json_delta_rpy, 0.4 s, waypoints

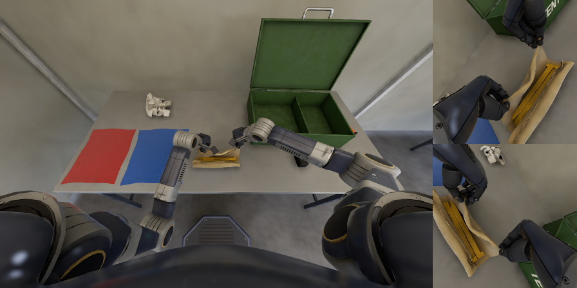R 491 -109 88, -10 -5 -99, 90 43 -11, 0, tips 12 39 125, 18 50 125, 3 48 126, -12 47 122, -28 49 109. L 473 58 66, -7 4 -100, -92 38 8, 0, tips 16 -46 121, 21 -57 125, 4 -53 124, -12 -51 122, -28 -53 109. Base. Head 0 57. Camera 104 -1 704, 54 0 -84, 0 -100 0

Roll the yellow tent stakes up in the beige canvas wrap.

{"right": {"position": {"x": -5.6, "y": 0.3, "z": 1.3}, "rotation": {"roll": 0.3, "pitch": -0.2, "yaw": 0.9}, "thumb": {"thumb_x": 5.9, "thumb_y": 30.3, "thumb_z": -12.9}, "index": {"index_x": 1.3, "index_y": -16.2, "index_z": -6.9}, "middle": {"middle_x": 2.0, "middle_y": -7.6, "middle_z": -4.4}, "ring": {"ring_x": 0.0, "ring_y": 0.5, "ring_z": -0.1}, "little": {"little_x": 0.1, "little_y": 0.0, "little_z": 0.0}}, "left": {"position": {"x": 1.2, "y": 0.6, "z": 3.8}, "rotation": {"roll": -0.2, "pitch": -0.6, "yaw": -1.6}, "thumb": {"thumb_x": 2.0, "thumb_y": -15.3, "thumb_z": -6.9}, "index": {"index_x": -0.9, "index_y": 14.9, "index_z": -6.0}, "middle": {"middle_x": 0.6, "middle_y": 5.1, "middle_z": -2.0}, "ring": {"ring_x": 0.0, "ring_y": 0.9, "ring_z": 0.0}, "little": {"little_x": 0.1, "little_y": 1.0, "little_z": 0.0}}, "base": {"forward": 0.0, "left": 0.1, "turn_left": 0.0}, "head": {"pan": 0.2, "tilt": -0.1}}
